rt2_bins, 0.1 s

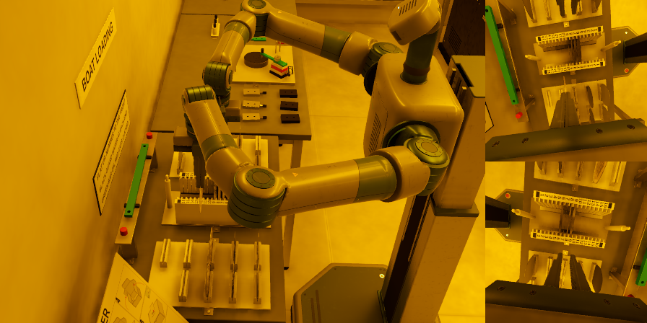R 560 -99 160, -1 0 -100, 100 0 -1, 19. L 596 122 218, 1 0 -100, -100 0 -1, 0. Base. Camera 476 1219 1191, 1 -77 -63, -100 -2 2

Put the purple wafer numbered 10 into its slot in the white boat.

0 133 111 127 128 128 128 217 114 116 129 128 128 128 255 128 128 128
